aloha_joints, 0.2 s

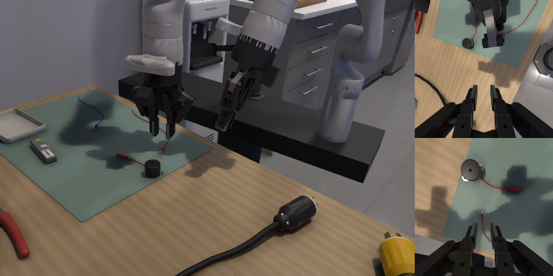R joints 35 60 -13 35 11 86 -26, 588 87 55, 0 0 -100, 28 -96 0, 25. L joints 14 20 8 102 -15 38 83, 570 226 114, 34 -15 -93, -93 -21 -30, 24. Camera 1126 511 418, -75 -44 -49, -54 84 7
[0.240, 0.348, 0.135, 1.787, -0.254, 0.663, 1.440, 0.28, 0.605, 1.045, -0.232, 0.612, 0.200, 1.501, -0.459, 0.29]

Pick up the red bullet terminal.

[0.240, 0.348, 0.135, 1.787, -0.254, 0.663, 1.440, 0.28, 0.606, 1.052, -0.233, 0.627, 0.202, 1.480, -0.450, 0.29]
